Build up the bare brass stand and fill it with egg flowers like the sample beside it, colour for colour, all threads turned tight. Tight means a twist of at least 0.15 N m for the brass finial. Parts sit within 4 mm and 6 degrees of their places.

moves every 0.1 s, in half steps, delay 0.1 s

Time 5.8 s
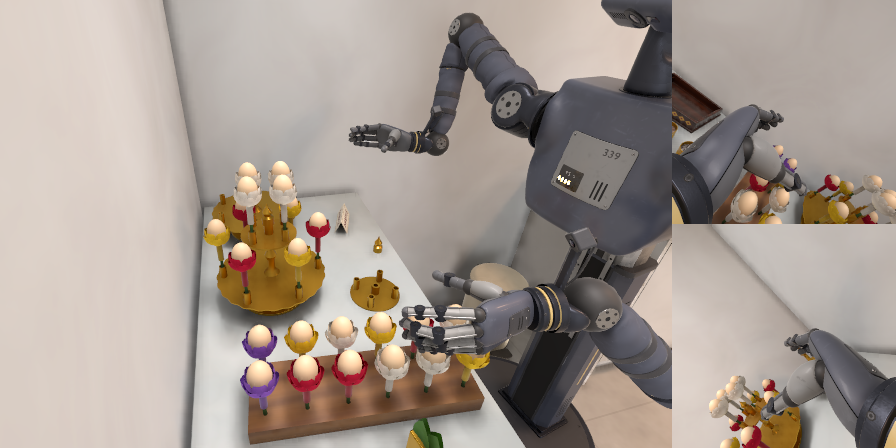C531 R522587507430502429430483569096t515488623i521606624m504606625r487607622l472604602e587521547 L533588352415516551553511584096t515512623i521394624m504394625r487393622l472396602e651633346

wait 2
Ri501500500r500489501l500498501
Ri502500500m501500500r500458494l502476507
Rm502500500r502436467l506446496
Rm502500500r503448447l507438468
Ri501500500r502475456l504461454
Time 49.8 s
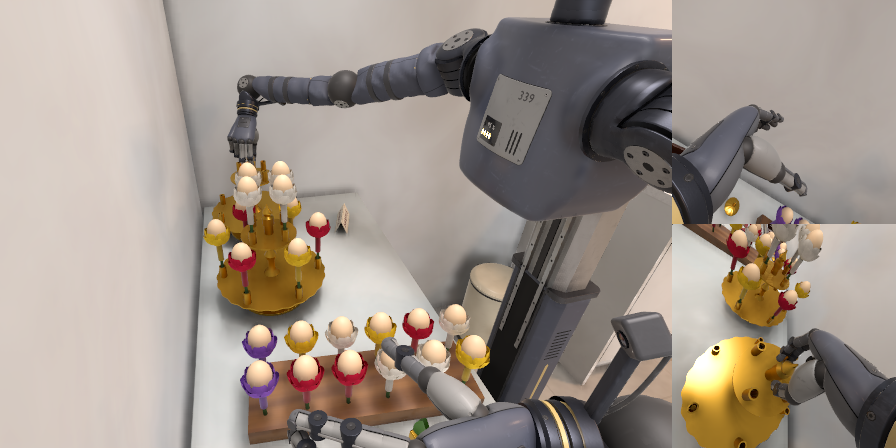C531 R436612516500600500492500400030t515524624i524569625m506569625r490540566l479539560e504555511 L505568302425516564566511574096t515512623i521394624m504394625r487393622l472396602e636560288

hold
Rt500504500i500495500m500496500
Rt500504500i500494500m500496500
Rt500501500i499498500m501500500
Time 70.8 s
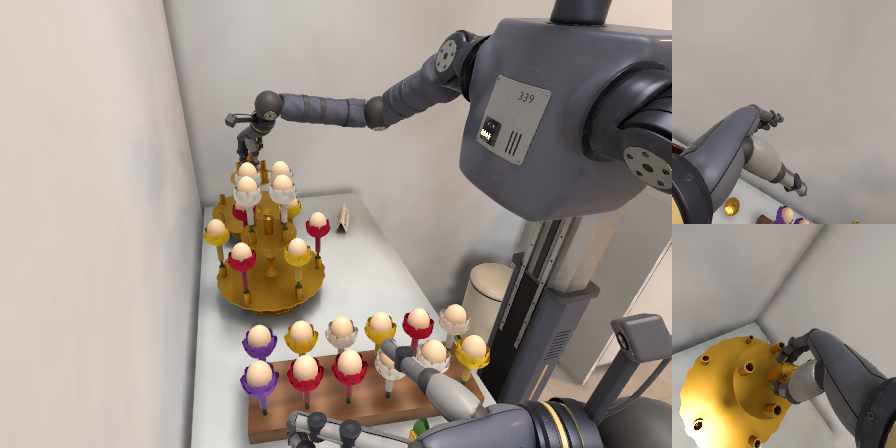C531 R435612516501600500429501570028t513524625i524567625m506567625r490542556l478541551e531572523 L505568302425516564566510574096t515512623i521394624m504394625r487393622l472396602e636560288

R502498499498406501500t501500500i500501500r500500504
R500498500498412501500i500502500r500499503l500498505
R498500501498418501500r500499506l500500504
R498500501498422501500l500499503e491474508
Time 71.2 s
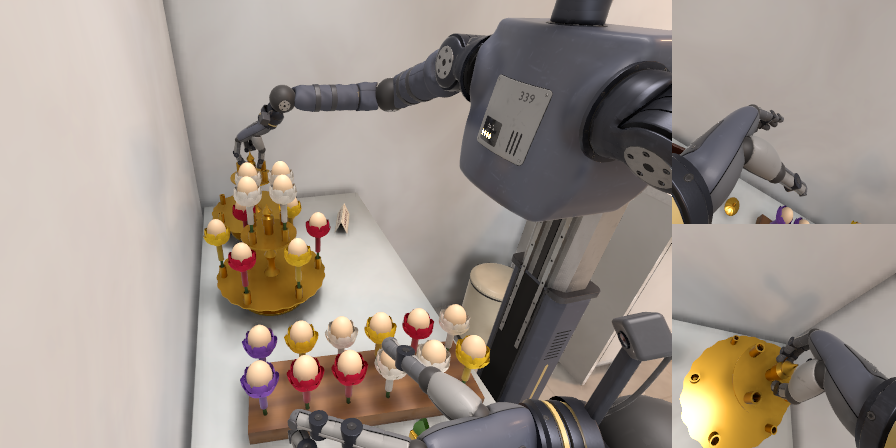C531 R436612516501600500400501509030t514524625i524568625m506569625r490541560l478540553e538561533 L505568302425516564566511574096t515512623i521394624m504394625r487393622l472396602e636560288

R498500501500424500500r500500504l501500502
R499498503500424500500
R501500502500418500500r500500502l501500502
R500502500500410500500l500500502
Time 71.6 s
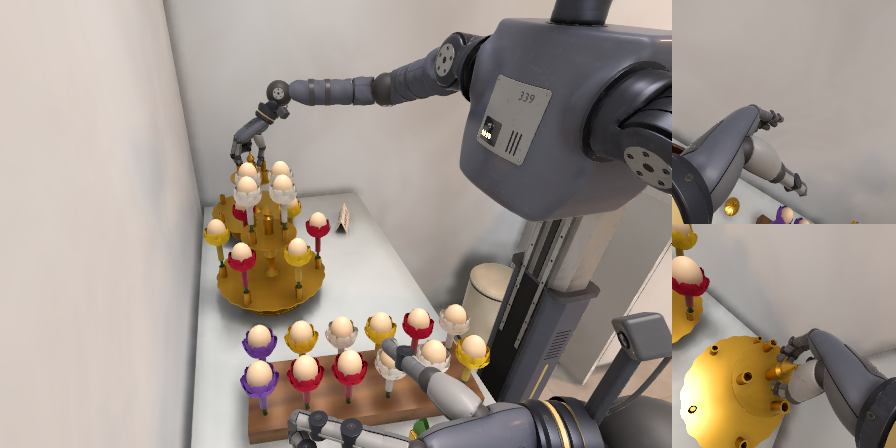C531 R436612517501600500412501453030t514524625i524569625m506569625r490541564l479539557e534559532 L505568302425516564566511574096t515512623i521394624m504394625r487393622l472396602e636560288

R499500498498408501500
R498500497500408500500l500500502
R499500498500418500500
R499498498500430500500
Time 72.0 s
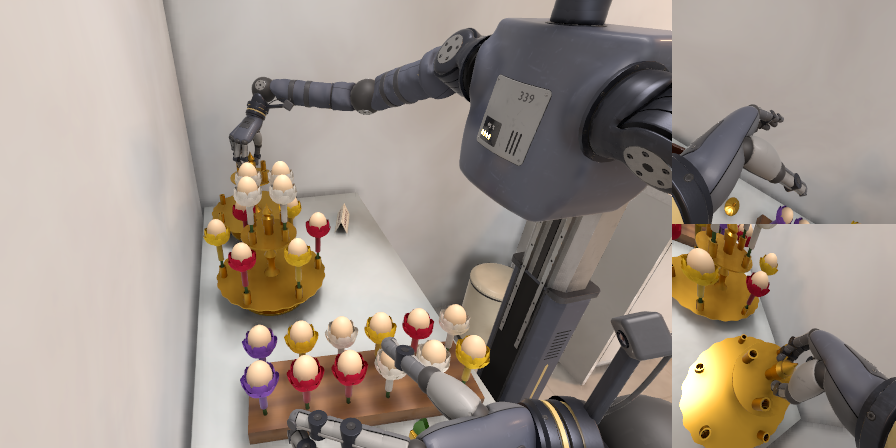C531 R436613517500600500459500409030t514524625i524569625m506569625r490540566l479539559e517561520 L505568302425516564566511574096t515512623i521394624m504394625r487393622l472396602e636560288

R503498501502456499500
R503498501
hold
R502500503501500502500
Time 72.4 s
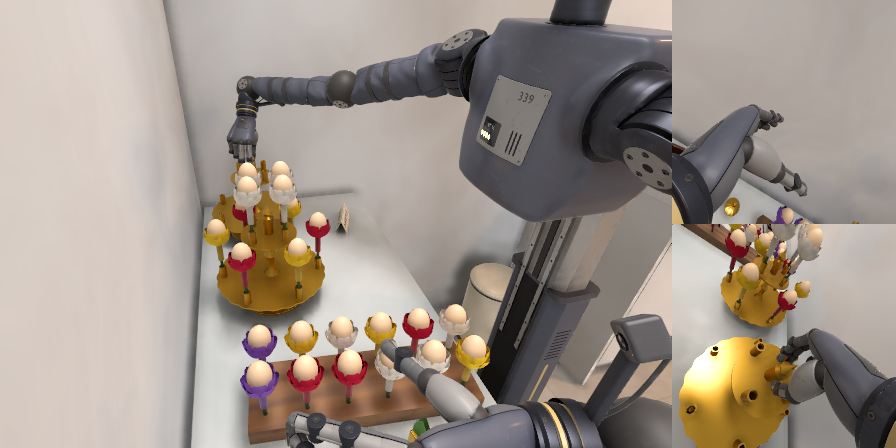C531 R435612516501600500492500400030t514524625i524569625m506569625r490540566l479539560e504555511 L505568302425516564566510574096t515512623i521394624m504394625r487393622l472396602e636560288

R499500503
R498500501500500500500
hold
hold
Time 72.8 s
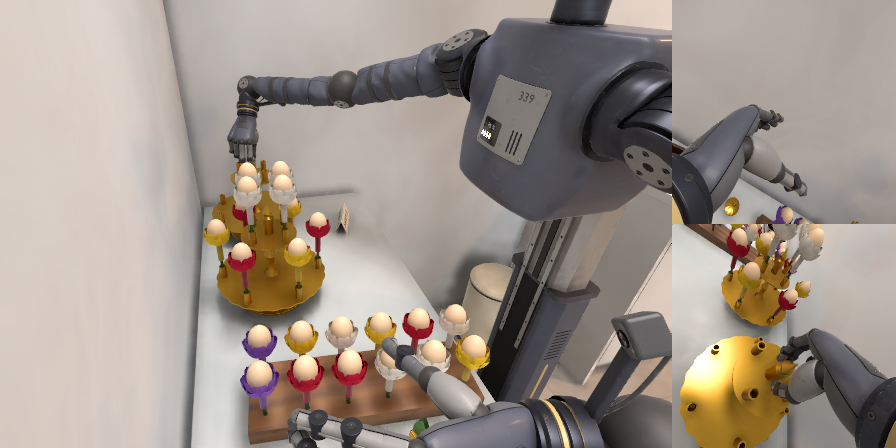C531 R436612517500600500492500400030t514524625i524569625m506569625r490540566l479539560e504555511 L505568302425516564566511574096t515512623i521394624m504394625r487393622l472396602e636560288

hold
hold
hold
hold
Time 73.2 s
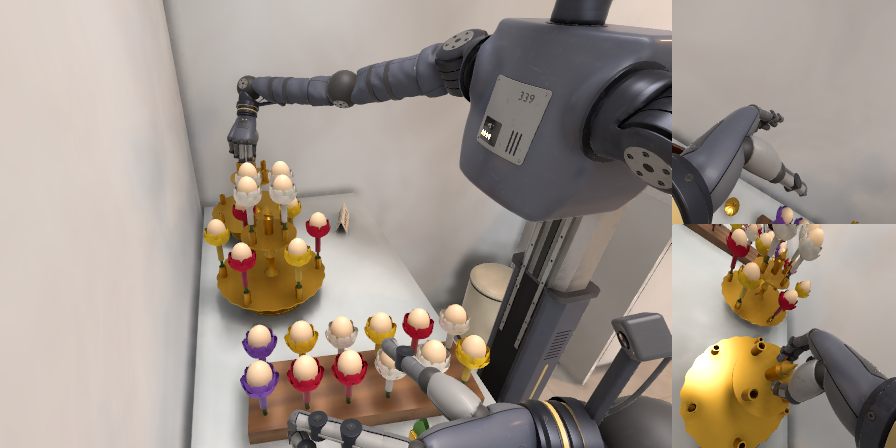C531 R436612516500600500492500400030t514524625i524569625m506569625r490540566l479539560e504555511 L505568302425516564566511574096t515512623i521394624m504394625r487393622l472396602e636560288

hold
Rt501506500i500496501m500495500
hold
Rt501506500i500496500m500495500
Rt500501500i500493500m500495500
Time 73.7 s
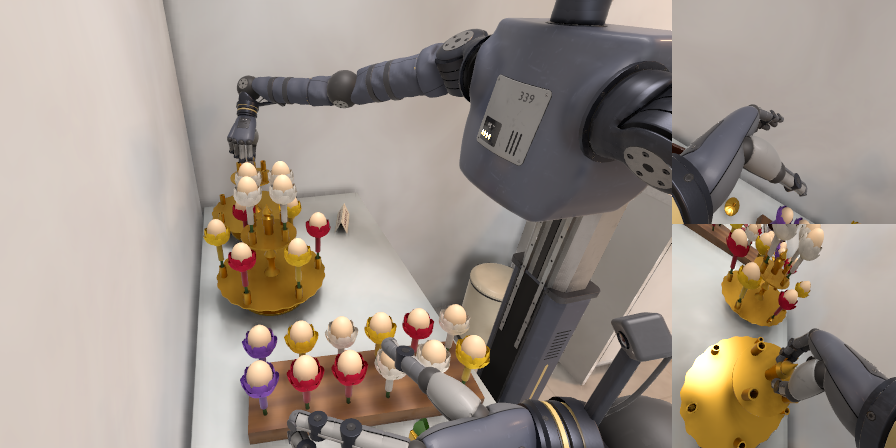C531 R436612516500600500492500400023t515528625i524566626m506565625r490540566l479539560e504555511 L505568302425516564566511574096t515512623i521394624m504394625r487393622l472396602e636560288

Rt500504499i500496499m500498499
Rt501510497i499494498m500496498r500500498l500500498
R501500502t502516495i498493497m500495497r500500497
Rl501500497
R501500502500510500500t501515496i499492498m500494498r500500497
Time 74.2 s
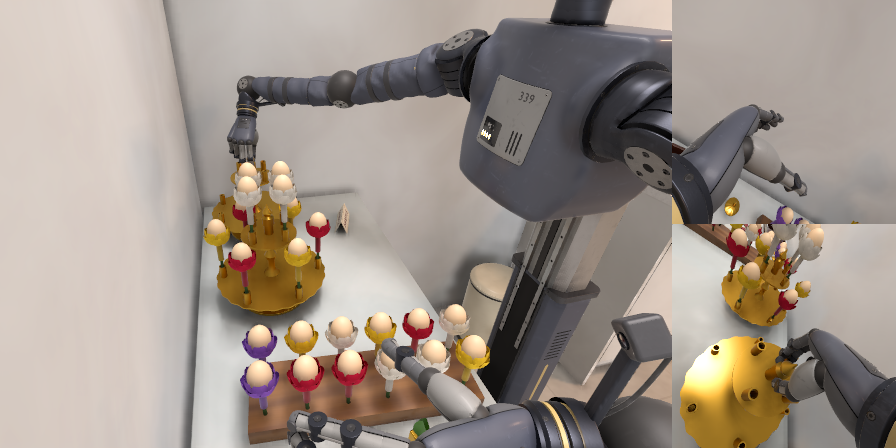C531 R436612516500600500492500400021t515528624i524564626m506564625r490540565l479539559e504555511 L505568302425516564566510574096t515512623i521394624m504394625r487393622l472396602e636560288

R500500500500534500500r500500497l501501497
R501500502500560500500m500493498e583534565
R501500502500580500500r500500497l500500498
R501500502500590500500t502514496l500500498
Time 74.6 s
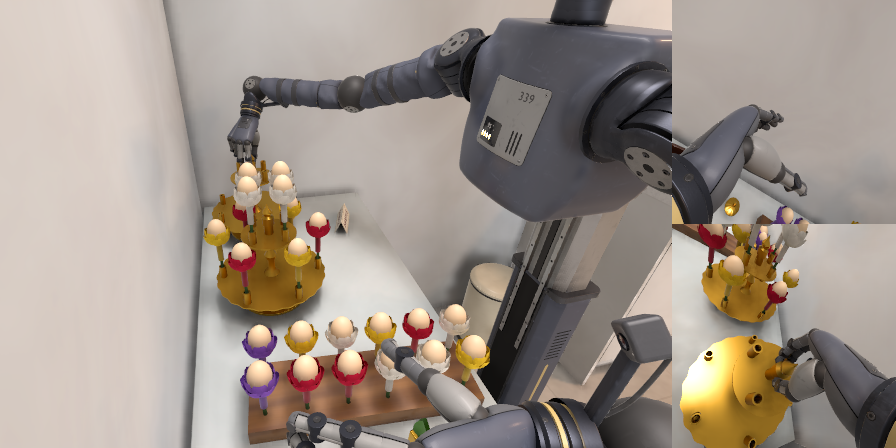C531 R436612517501600500475501403020t515529624i524564626m506564625r491540561l479540556e514560518 L505568302425516564566510574096t515512623i521394624m504394625r487393622l472396602e636560288

R501500502500592500500r499500497l500500498
R501500502501590502500
R500500500501584502500r500501498l500501498
R499500498499580503500e537492520
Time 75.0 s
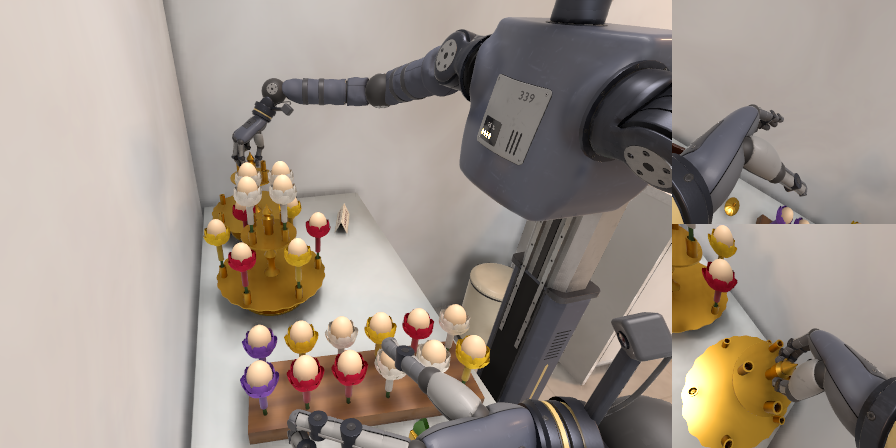C531 R436612517501600500417501444020t514529624i525564626m506564625r490540558l479540553e532558531 L505568302425516564566511574096t515512623i521394624m504394625r487393622l472396602e636560288

R499500498498582501500e527538495
R500500500498586501500t503515496r499501499l500501499e515556482
R500500500500592500500
R500500500502596499500
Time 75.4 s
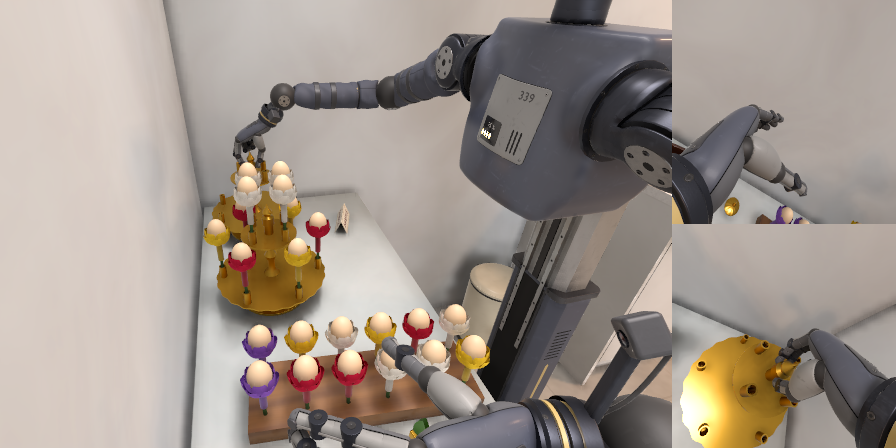C531 R436612516500600499400500502020t514529624i525564626m506564625r490541557l479541552e539562532 L505568302425516564566511574096t515512623i521394624m504394625r487393622l472396602e636560288

R498500501502600499500r500502499
R498500501500600500500
R498500501500594500500
R498500501501582497500e441524444
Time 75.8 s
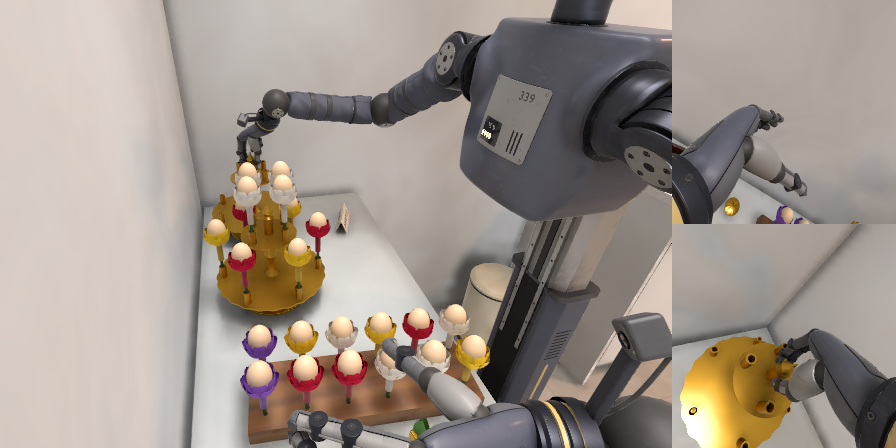C531 R436612516499600499426500567020t514529624i524564626m506564625r490543556l478542551e532573523 L505568302425516564566511574096t515512623i521394624m504394625r487393622l472396602e636560288

R498500501501562497500
R498500501502532499500
Rt504515496i498493498
hold
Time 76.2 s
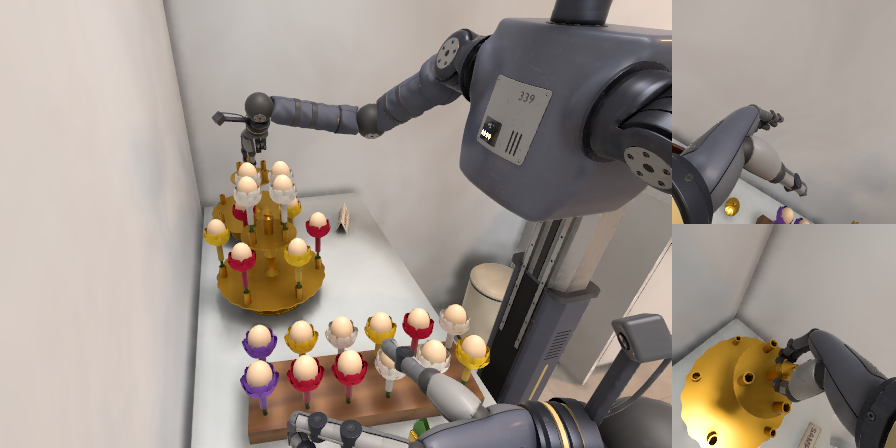C531 R436612516499600500462500592020t514529624i524563625m506563625r490543555l478542551e524577515 L505568302425516564566510574096t515512623i521394624m504394625r487393622l472396602e636560288

hold
R498498501t502509498i499496499m500496499
Rt500502500i500499500m500499500
R498496501t500499500i500501500m500501500
